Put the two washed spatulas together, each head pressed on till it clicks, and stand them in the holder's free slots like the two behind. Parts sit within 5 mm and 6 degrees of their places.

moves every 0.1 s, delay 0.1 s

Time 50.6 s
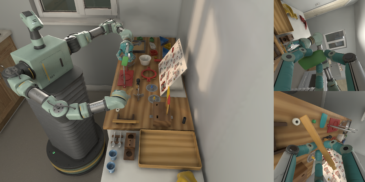C542 R481698459501563577536428559016t500486645i517510647m488505644e411666401 L488646491499509400523403491035t500522646i523486646m477486646e452647611

R496482509521492485500 L499495481
R495484509521492485500 L498496481
R496484509521493485500 L499496481500501500500
R496485509520494484500i492493496m504502499 L499496480
R496486509520495484500 L499495480
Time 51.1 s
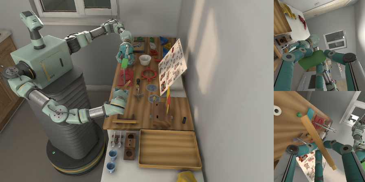C542 R480690463501539592513409538016t500486645i517510647m488505644e410674402 L488645484499509400523403491035t500522646i523486646m477486646e457645606

R497487509520496484500 L498495480
R497488510521497484500 L498495481
R497489510521498483500 L498495481e512491483
R497491510520499484500 L499495481
R498492509519499485500 L499495482
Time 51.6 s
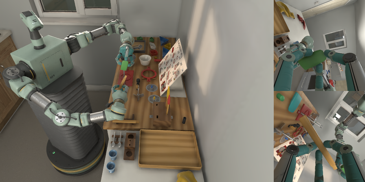C542 R480685467501512599490401512016t500486645i518510647m488505644e409683405 L488644476498509400523403491035t500522646i523486646m477486646e462642600

R498493508516500487500 L499496485500501500500
R498494506512500490500 L498497489
R498496504508500493500 L498498493
L498498496
hold
